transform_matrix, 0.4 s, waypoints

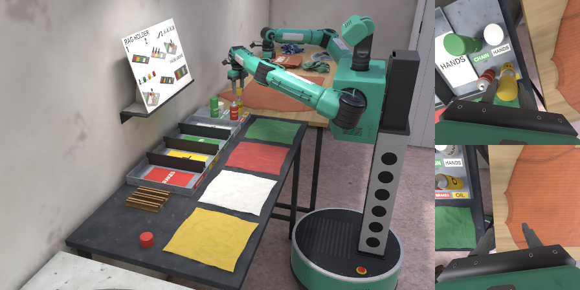R 555 -392 224, 0 0 -100, 16 -99 0, 63. L 667 -191 167, 0 0 -100, -51 -86 0, 42. Base. Camera 45 1757 922, 32 -82 -47, -94 -34 -3
right matrix: 0.987 0.158 0.002 0.555 0.158 -0.987 0.002 -0.392 0.002 -0.001 -1.000 0.224; gripper: 0.063
left matrix: 0.858 -0.514 -0.001 0.667 -0.514 -0.858 -0.004 -0.191 0.001 0.003 -1.000 0.167; gripper: 0.042
base: 0.000 0.000 0.000

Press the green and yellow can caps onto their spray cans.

right matrix: 0.987 0.158 0.002 0.555 0.158 -0.987 0.003 -0.392 0.002 -0.002 -1.000 0.223
left matrix: 0.858 -0.514 0.000 0.669 -0.514 -0.858 -0.003 -0.194 0.002 0.003 -1.000 0.140; gripper: 0.040
